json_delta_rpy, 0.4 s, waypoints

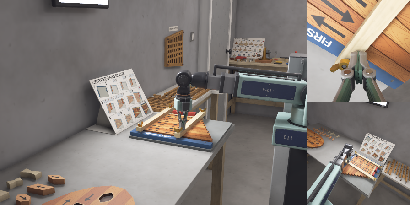R 183 -521 941, 0 -1 -100, -61 79 -1, 0. Base. Camera 1554 -30 1440, -88 -41 -26, -42 91 0

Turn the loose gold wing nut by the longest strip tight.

{"arm": {"position": {"x": 43.8, "y": 5.6, "z": -0.1}, "rotation": {"roll": 0.2, "pitch": 0.0, "yaw": 0.2}}, "base": {"forward": -0.1, "left": 0.0, "turn_left": 0.0}}
